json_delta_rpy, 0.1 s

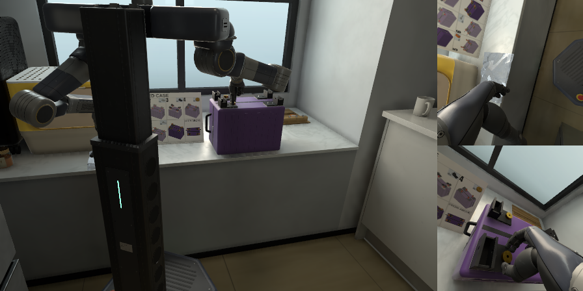R 645 -130 964, 1 0 -100, 98 22 1, 29, tips 15 25 124, 24 69 125, 6 68 125, -10 40 66, -22 39 59. L 128 306 812, -44 26 -86, -90 -4 44, 96, tips 15 12 123, 21 -106 124, 4 -106 125, -13 -107 122, -28 -104 102. Base. Camera -821 -504 1392, 87 26 -41, 30 -95 3

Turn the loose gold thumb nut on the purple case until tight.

{"right": {"grip": 0.23, "thumb": {"thumb_x": -0.1, "thumb_y": 1.6, "thumb_z": 0.5}, "index": {"index_x": 0.0, "index_y": -2.5, "index_z": 0.0}, "middle": {"middle_x": 0.0, "middle_y": -2.6, "middle_z": 0.0}}}
